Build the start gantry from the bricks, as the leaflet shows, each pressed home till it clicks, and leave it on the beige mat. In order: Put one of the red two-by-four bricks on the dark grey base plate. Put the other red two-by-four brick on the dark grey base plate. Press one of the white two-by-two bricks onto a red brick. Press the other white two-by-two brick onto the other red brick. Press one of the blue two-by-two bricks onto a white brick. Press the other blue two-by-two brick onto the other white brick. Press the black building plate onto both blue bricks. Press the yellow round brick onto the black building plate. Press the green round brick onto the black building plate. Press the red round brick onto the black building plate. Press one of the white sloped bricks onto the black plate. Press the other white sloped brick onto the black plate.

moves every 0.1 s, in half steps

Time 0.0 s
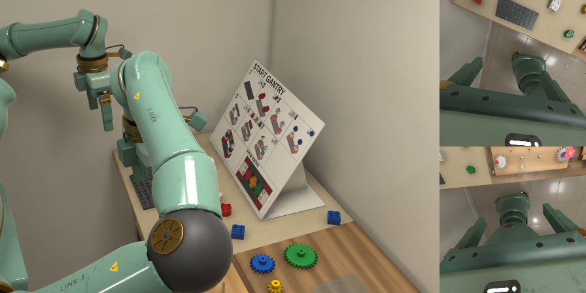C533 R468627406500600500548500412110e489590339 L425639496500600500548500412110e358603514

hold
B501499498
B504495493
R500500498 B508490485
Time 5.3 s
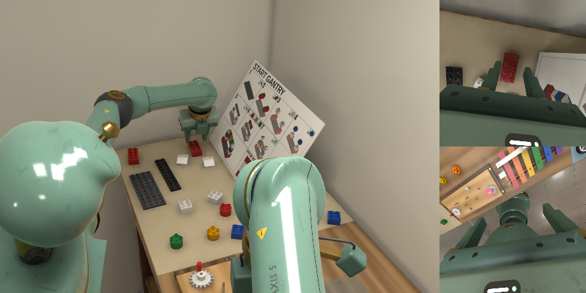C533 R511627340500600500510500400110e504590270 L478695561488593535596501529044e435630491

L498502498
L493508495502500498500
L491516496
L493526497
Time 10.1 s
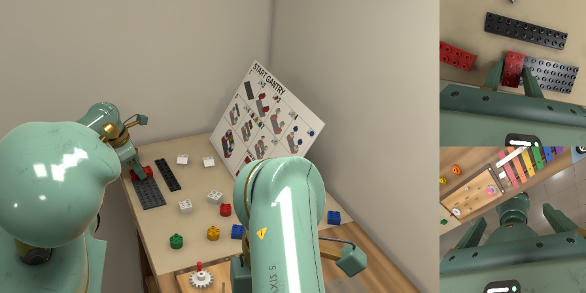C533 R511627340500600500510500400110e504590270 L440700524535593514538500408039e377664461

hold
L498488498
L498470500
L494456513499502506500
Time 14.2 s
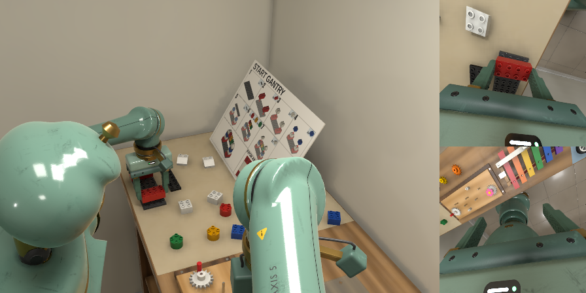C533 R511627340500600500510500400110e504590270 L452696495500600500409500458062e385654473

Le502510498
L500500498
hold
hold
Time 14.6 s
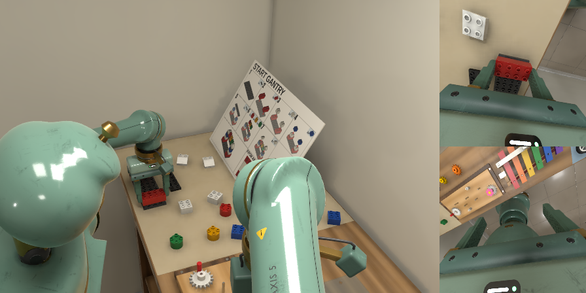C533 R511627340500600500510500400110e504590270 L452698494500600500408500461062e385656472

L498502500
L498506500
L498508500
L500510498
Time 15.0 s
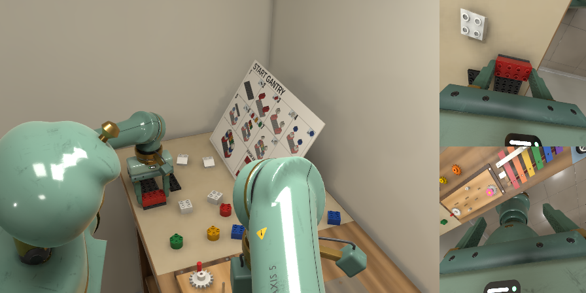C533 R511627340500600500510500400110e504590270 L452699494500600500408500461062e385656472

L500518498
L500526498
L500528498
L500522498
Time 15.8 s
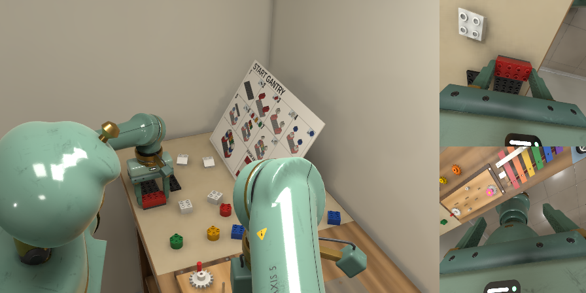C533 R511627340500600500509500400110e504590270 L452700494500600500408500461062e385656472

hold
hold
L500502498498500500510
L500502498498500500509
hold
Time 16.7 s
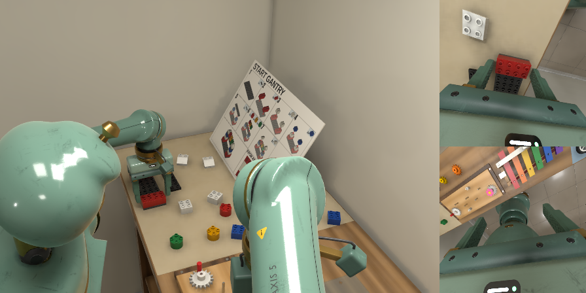C533 R511627340500600500510500400110e504590270 L453697494499600499408499461071e385654473

L552456506500480500500e542466541
L583464509500470500472e567458554
L598476510500460500500e582452556
L602486511500454500500e587454549
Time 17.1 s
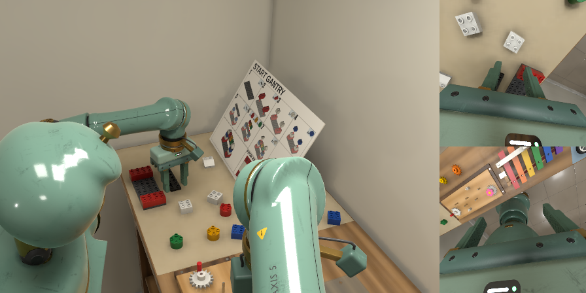C533 R511627340500600500509500400110e504590270 L467691496499600499418499443043e398645483

L604492511502454498500e589456540
L600500509502456498500e587460530
L592510511502458498500
L569518509502466498500
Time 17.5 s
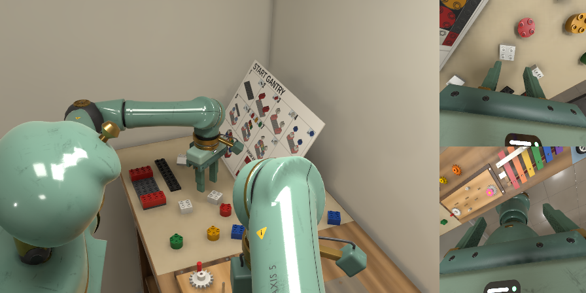C533 R511627340500600500510500400110e504590270 L490692498500600500443500418043e417636490

L540526505502478498500
L517524503500488498500
hold
hold
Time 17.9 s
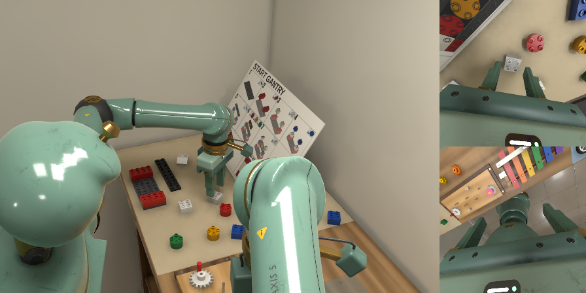C533 R511627340500600500510500400110e504590270 L494695499500600500450500414043e423634491

hold
hold
hold
L498520500
L498536500502502500500
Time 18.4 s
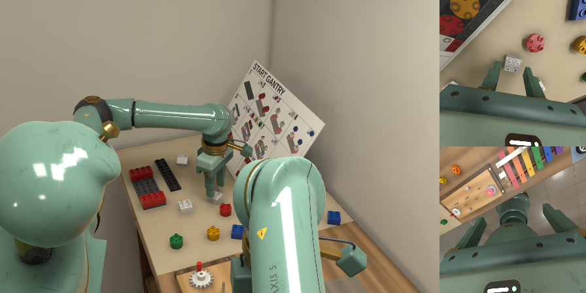C533 R511627340500600500510500400110e504590270 L494697499500600500450500414043e422634491

L498534500
L500522500500500500460
L500512500500500500460
L500502500500500500460
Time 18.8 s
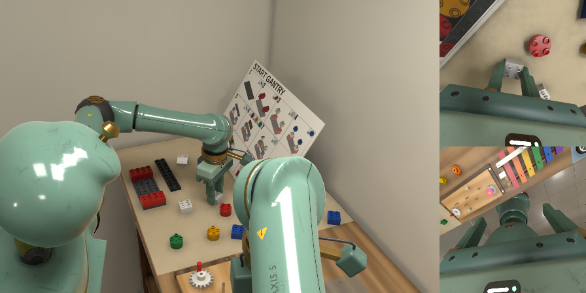C533 R511627340500600500510500400110e504590270 L494702499500600500449500414030e423634491

hold
L500496500
L496478501
L487460505500498500500
L457452518500486500500
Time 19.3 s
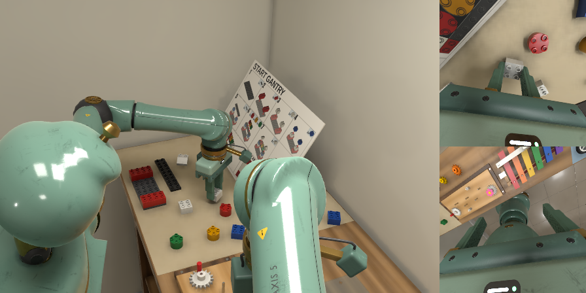C533 R511627340500600500510500400110e504590270 L493698499500600501449501414030e421634491

L425456533500470500500e432530486
L404468543500458500500e421536480
L399478546498452502500e424532476
L397486546498448502500
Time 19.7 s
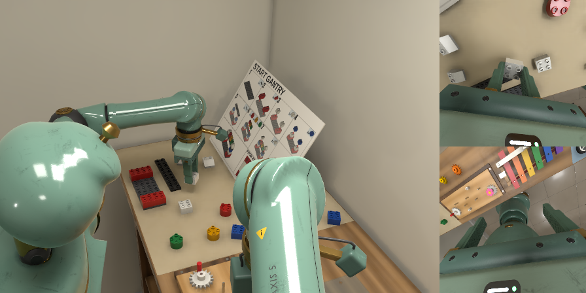C533 R511627340500600500510500400110e504590270 L478691506501600501470501405030e406641487

L395490547500446502500
L393494547500446502500e433510468
L395498547498446502500e443510470
L400504543498450502500e452508473
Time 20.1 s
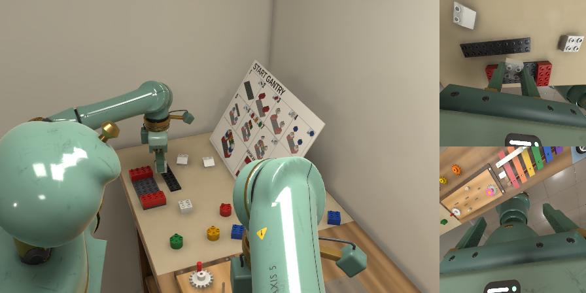C533 R511627340500600500510500400110e504590270 L453689517500600500514500401030e392644480

L412508539500456502500e463508475
L442516527502468500500
L470524514500482500500
L489518504500492502500
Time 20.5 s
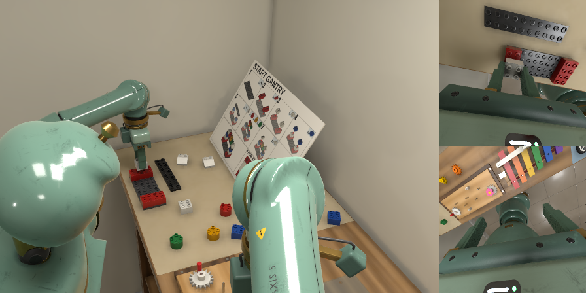C533 R511627340500600500510500400110e504590270 L440692523500600500536500407030e386646477

hold
hold
hold
L500502500
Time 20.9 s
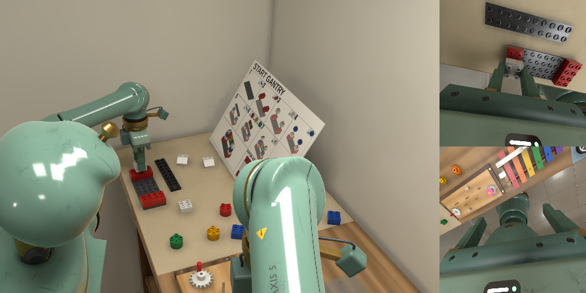C533 R511627340500600500510500400110e504590270 L440693524499600500538501408030e386646476

L498506502
L498508500
L500510500
L500518500
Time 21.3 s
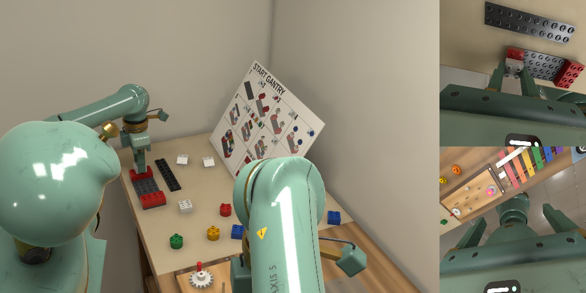C533 R511627340500600500510500400110e504590270 L439695524499600500538501408030e386646476

L500526500
L500524500500500500500
hold
L500512500
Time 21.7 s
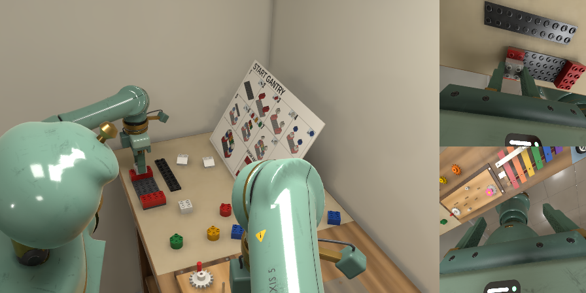C533 R511627340500600500510500400110e504590270 L440696524499600501538501408030e386646476

L500504500e497506496
L500502500e502508500
hold
hold
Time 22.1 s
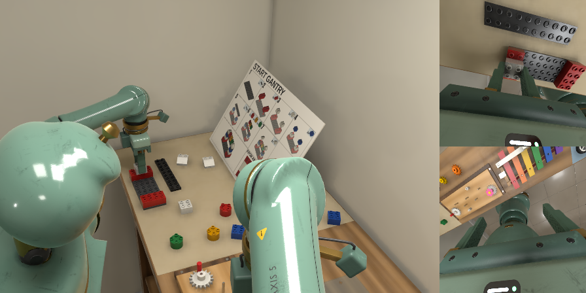C533 R511627340500600500509500400110e504590270 L440696524499600501538501407030e386647476

hold
L500502498500500500513
hold
hold
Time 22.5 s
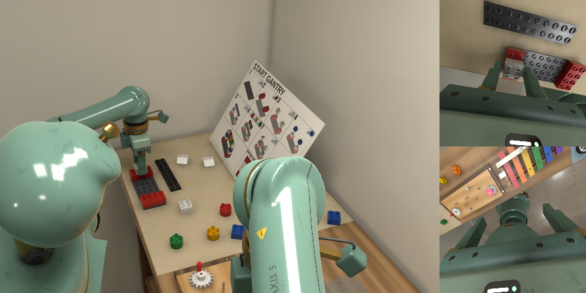C533 R511627340500600500509500400110e504590270 L440696524499600501538501408043e386647476

hold
L500486500
L500464500
L515452483500502500500
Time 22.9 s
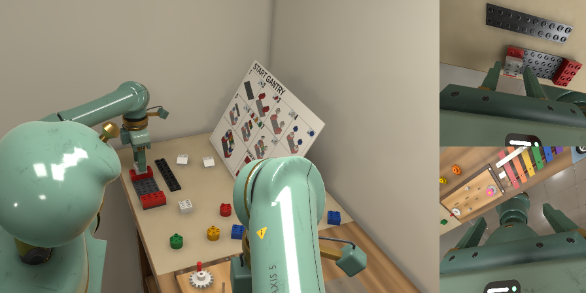C533 R511627340500600500510500400110e504590270 L440691523499600501538501407043e386645476

L544454453e506474509
L568470432500504500500e515478513
L580488419500506500500e526480519
L584504415498506500500e530488521
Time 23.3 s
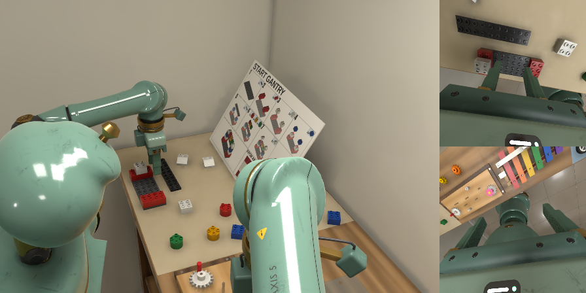C533 R511627340500600500509500400110e504590270 L455686509499600501535502406043e388640479

L584512415498506498500
L582520417498506498500
L575524425498506498500
L558528440498506498500
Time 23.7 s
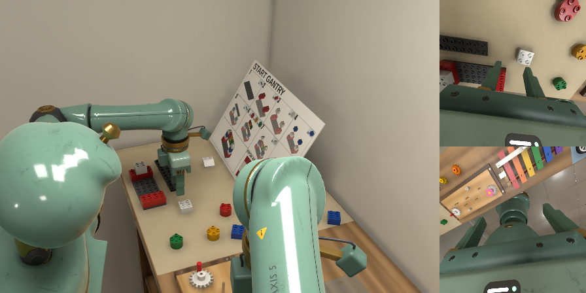C533 R511627340500600500509500400110e504590270 L471691492499600501531501405043e398637484

L536530463e527506513
L519524480500502498500
hold
hold
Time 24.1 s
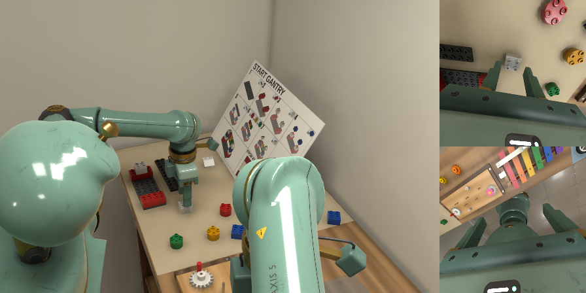C533 R511627340500600500510500400110e504590270 L474695489500600500529500404043e402638486

hold
hold
L500520502
L500538502
L498536502
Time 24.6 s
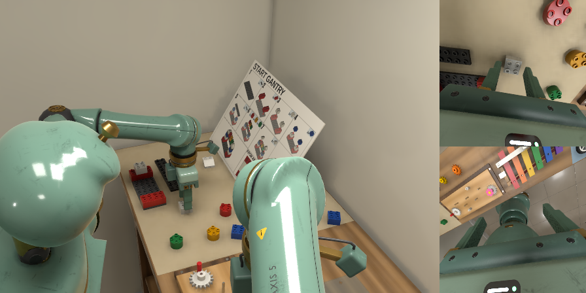C533 R511627340500600500510500400110e504590270 L474699489500600500529500404043e403638486

L498522500500500500460
L498510498500500500460
L500502498500500500460
L500500500500500500490
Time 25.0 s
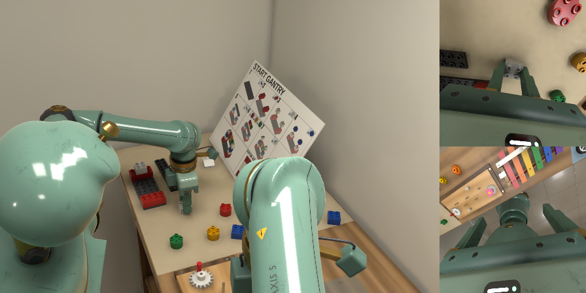C533 R511627340500600500510500400110e504590270 L474702489500600500529500404030e403638486

L500496500500500500490
L496476501500500500490
L488452502
L459434508500496500500e458506482
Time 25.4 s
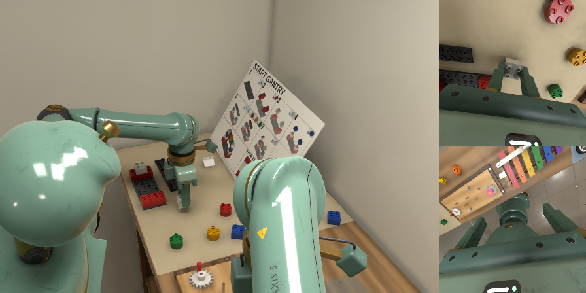C533 R511627340500600500509500400110e504590270 L473695489500600500530500404030e401637486

L426434516500492500500e433506468
L404460522500490500500e420510456
L404492522500488502500e426512453
L434520517e450516465
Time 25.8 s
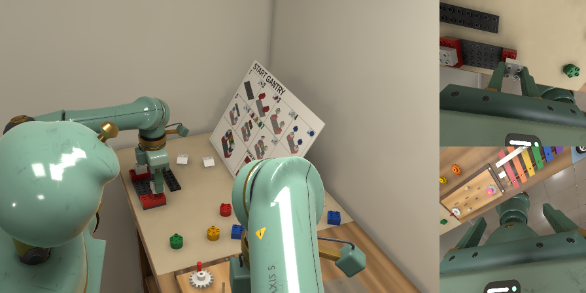C533 R511627340500600500510500400110e504590270 L454689494501600501537500407030e386640477

L469532508498496502500e478518482
L490524502
L496510501500498500500
hold
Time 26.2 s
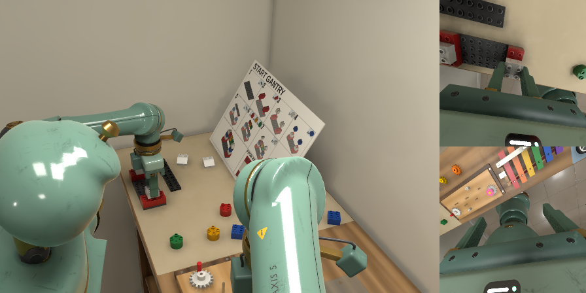C533 R511627340500600500510500400110e504590270 L452693494500600500538500408030e383642475

hold
L500502500
L502504500500498500500
L502506500
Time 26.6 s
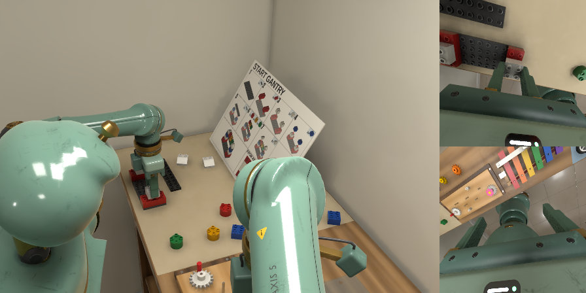C533 R511627340500600500510500400110e504590270 L452694494500600500539500408030e383642475

L500510500
L498518500
L498524500
L498524500
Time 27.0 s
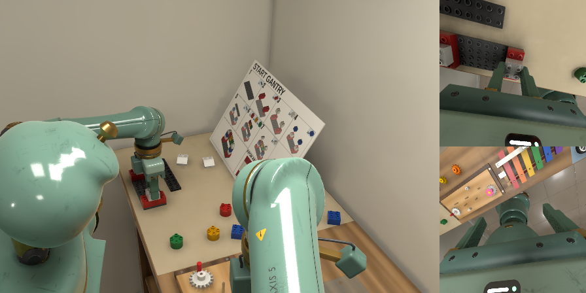C533 R511627340500600500510500400110e504590270 L452696494500600500539500408030e383643475

hold
L498512500
L498502498
Le500506498
